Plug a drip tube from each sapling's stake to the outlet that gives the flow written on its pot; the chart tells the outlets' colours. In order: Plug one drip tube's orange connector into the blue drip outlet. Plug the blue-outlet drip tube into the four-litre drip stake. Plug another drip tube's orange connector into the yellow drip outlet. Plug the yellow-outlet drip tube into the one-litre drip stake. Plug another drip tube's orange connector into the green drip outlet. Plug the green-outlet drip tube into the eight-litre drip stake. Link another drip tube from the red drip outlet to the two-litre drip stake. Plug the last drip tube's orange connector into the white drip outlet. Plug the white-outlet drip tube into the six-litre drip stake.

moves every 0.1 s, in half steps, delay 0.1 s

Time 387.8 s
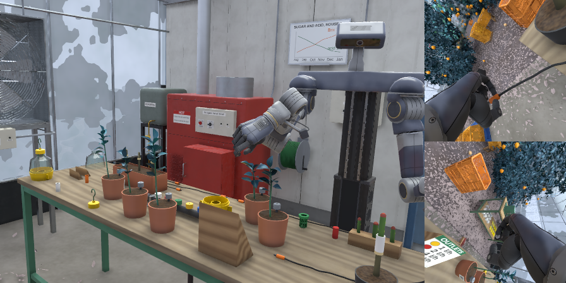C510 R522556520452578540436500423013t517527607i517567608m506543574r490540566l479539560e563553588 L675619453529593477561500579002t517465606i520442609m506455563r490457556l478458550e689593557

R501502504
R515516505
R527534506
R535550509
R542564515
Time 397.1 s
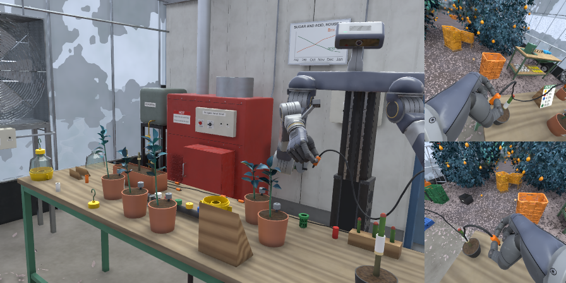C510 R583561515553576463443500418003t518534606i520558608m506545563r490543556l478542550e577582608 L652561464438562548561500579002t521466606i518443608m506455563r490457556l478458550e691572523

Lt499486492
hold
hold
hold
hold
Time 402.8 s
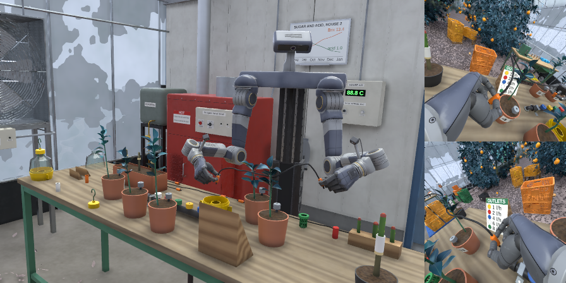C510 R505606605579555471466500406002t520534606i518557608m506545563r490543556l478542550e531594692 L598593562423550540547500589002t518465606i518443608m506455563r490457556l478458550e642593638

R428560543496498491500 L446542526503504505500
R431556539498500491500 L448540524503502505500
R434554536497500493500 L451538523501502504500
R445546532499500494500 L459532520
R456536526499500496500 L466526518502502502500
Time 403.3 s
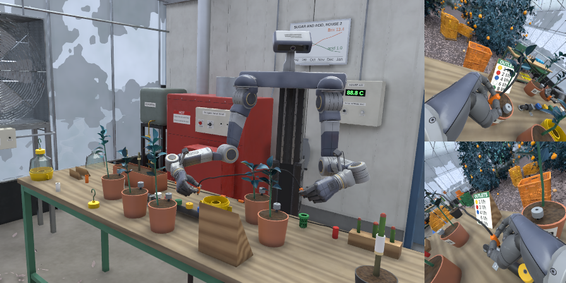C510 R486622616583546470466500406001t521535606i518557608m506545563r490543556l478542550e518590688 L583604569422545544549500587002t518465606i518443608m506455563r490457556l478458550e640594645

R465528521 L475520513
R474520515500500498500t500520487i505480486m500500499r500500499 L484514511500500502500
R488510510t499519488i504481487 L494508507t500484490i504516489
Lt500482488i504518487
Rt500520486i505480485 Lt500479486i505520485
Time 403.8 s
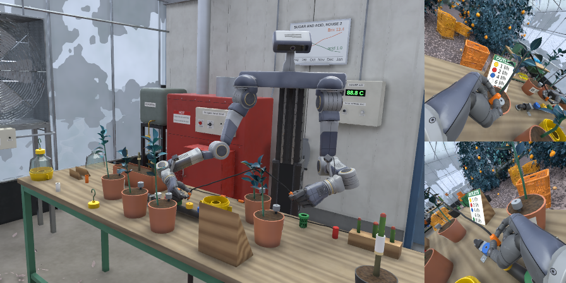C510 R478628620585544470466500406001t521535606i519557608m506545562r490543555l478542550e511587687 L577608571422544544549500587002t519465606i518443608m506455563r490457556l478458550e639595647

Rt500523484i505478483m500500501 Lt500477484i505522483
Ri505477482 Lt501476483i506523482
hold
R511500498498502500500
R528502493492504498500
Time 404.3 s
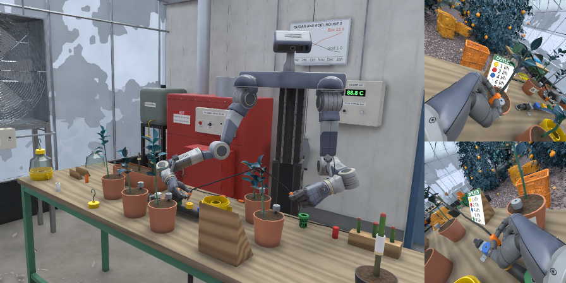C510 R479628620584545470466500406001t521535606i519557608m506545563r490543555l478542550e513587687 L577608571422544544549500587001t519465606i518443608m506455563r490457556l478458550e639595647

R546504487487506495500
R559506481483510493500
R557508483481510492500 L506500501
R539508488483508494500
R522508494489508496500
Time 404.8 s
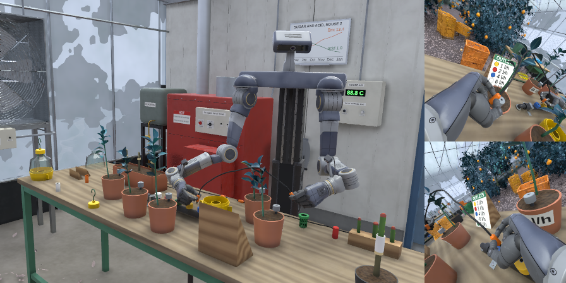C510 R491630615584536458459489409001t520535606i519557608m506545563r490543555l478542550e524592689 L578608571422544544549500587001t519465606i518443608m506455563r490457556l478458550e639595647

R513508498495504497500t499520487i504480485m500500499
R506506499t499516490i504483488m500500498r499501499l500501499
Rt498511493i502487491
Rt499510494i502488492l501501500
Rm500500501l501500501
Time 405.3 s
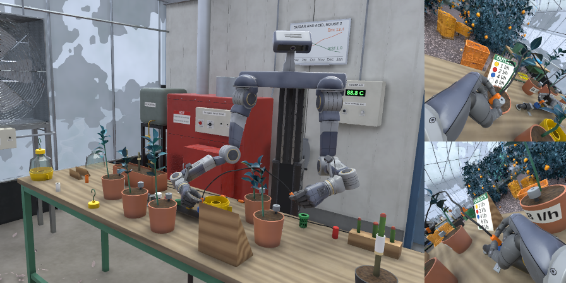C510 R493631614583532455457486411001t517535606i520557608m506545561r489544555l477542549e525592689 L578608571422544544549500587001t519465606i518443608m506455563r490457556l478458550e639595647

Ri498489493r500499501
Rt503510496
hold
hold
hold
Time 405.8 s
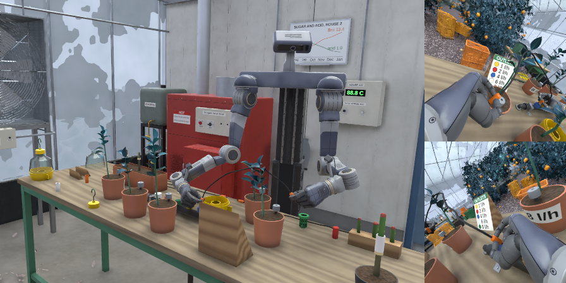C510 R493631614583533455457487411002t516535606i518558609m506545562r489543556l478542550e525592689 L578608571422544544549500587001t519465606i518443608m506455563r490457556l478458550e639595647

hold
Rt504510495i503488492
hold
hold
hold
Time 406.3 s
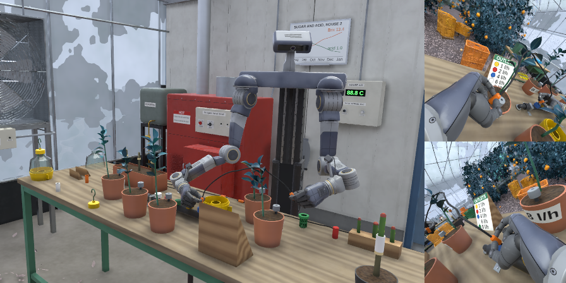C510 R493631614583533455457487411002t518534606i520557608m506545562r489543556l478542550e525592689 L578608571422544544549500587001t519465606i518443608m506455563r490457556l478458550e639595647

R502498502505500497500
R502498502511500494500
R501498504518500491500
R501498504520500490500
R501498504525500489500
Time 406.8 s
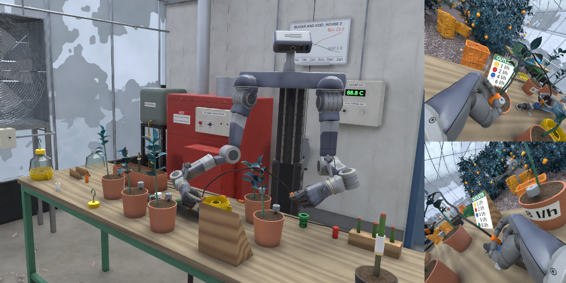C510 R493631614585532458456498410002t518534606i521557608m506545562r489543556l478542550e526593690 L578608571422544544549500587001t519465606i518443608m506455563r490457556l478458550e639595647

R502498502529500488500
R500498502529500486500
R500498502529500486500
R500500502527498487500
R502500502522498490500t502512495i501487491
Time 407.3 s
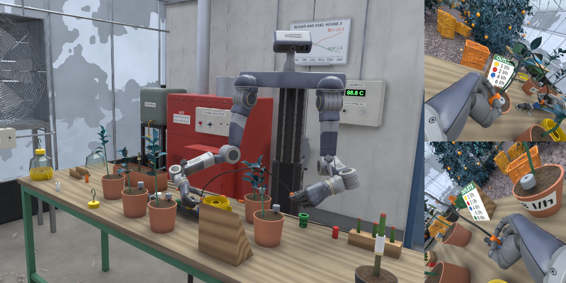C510 R493631615589531467458528414002t518534606i521557608m506545562r489543556l478542550e524592689 L578608571422544544549500587001t519465606i518443608m506455563r490457556l478458550e639595647

R501500504520500492500t502515493i501485489 L502498502
R503502505516500493500t503517491i503482487
R503502507509502496500t503520489i505481486
R503504507505502497500t503522487i505479484
Rt503524485i506478482
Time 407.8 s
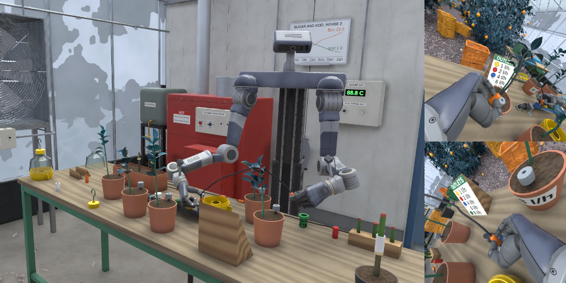C510 R493631614591530472461542418002t519535606i518557608m506545562r489543556l478542551e522591687 L578608571422544544549500587001t519465606i518443608m506455563r490457556l478458550e639595647

hold
Ri506477482
Rt502523485
hold
hold
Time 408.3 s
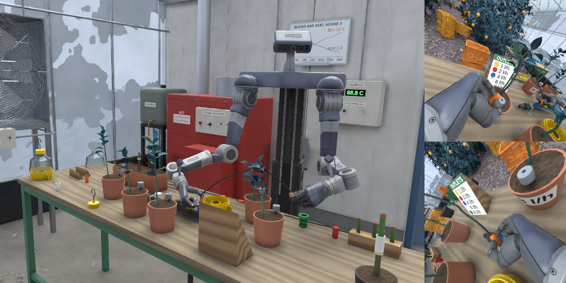C510 R493632614592530473462542418001t520535606i518557608m506545562r489543556l478542551e522591687 L578608571422544544549500587001t518465606i518443608m506455563r490457556l478458550e639595647

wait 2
R504500509496504501500
R505500507489504504500
R505498507484504507500
R505498507480504510500
R505498505473504511500
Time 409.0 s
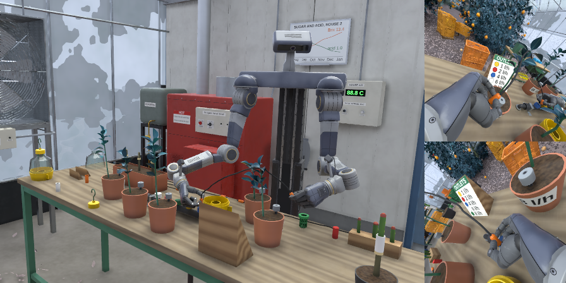C510 R493631615590531470460533415001t520535606i518557608m506545562r489543556l478542551e524592689 L578608571422544544549500587001t518465606i518443608m506455563r490457556l478458550e639595647

R504496503471504512500
R504496501469504514500 Lt500477483i505524481
R504498501469502514500t500522486i505478483
R504500503473502511500t500520488i505480484
R502500502478502510500
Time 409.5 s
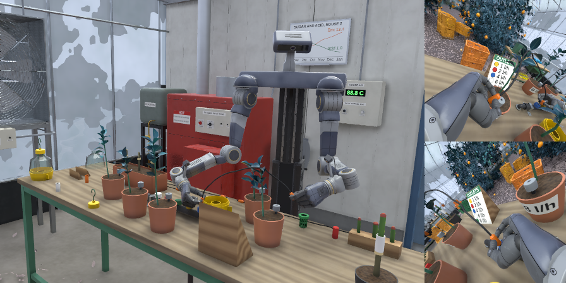C510 R494631615586532459456503410001t520535606i519557608m506545562r489543556l478542550e527593690 L578608571422544544549500587000t516464606i519442608m506455563r490457556l478458550e639595647

R502500502482502509500
R502500502484502507500
R504502503491500504500 Lt506479485
R502502500496500501500
hold
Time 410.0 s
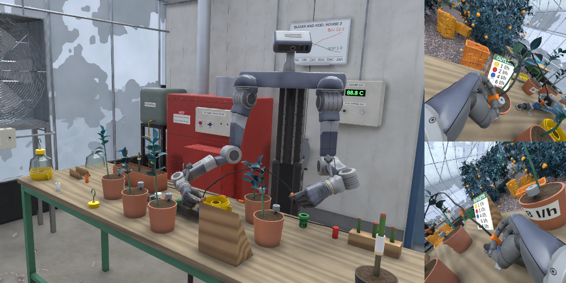C510 R494632615583531454455488411001t519535606i518557608m506545562r489543556l478542550e527593690 L578608571422544544549500587000t514464605i519443608m506455563r490457556l478458550e639595647

hold
hold
R502498502
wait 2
R504498503
hold
